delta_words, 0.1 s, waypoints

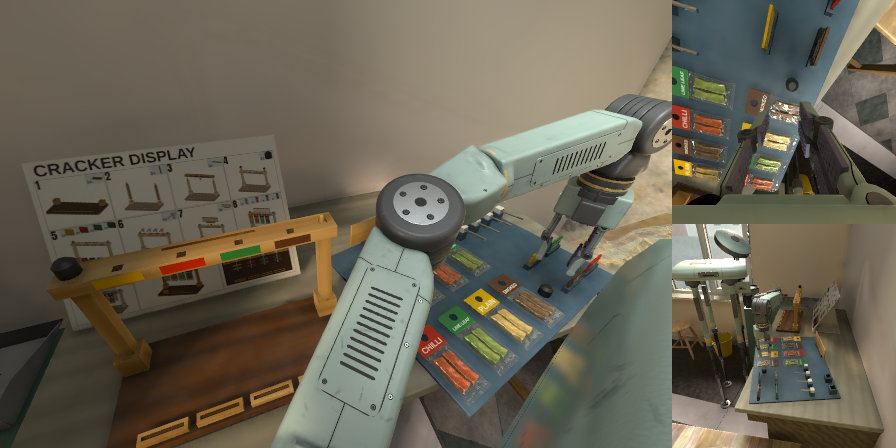R 421 368 404, -1 100 -1, 76 0 -65, 38. Base. Head -40 36. Camera 495, 0 59 81, 100 0 0

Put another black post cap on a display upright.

R right 28 down 57 away 11 cw 1 B500500500 E504499
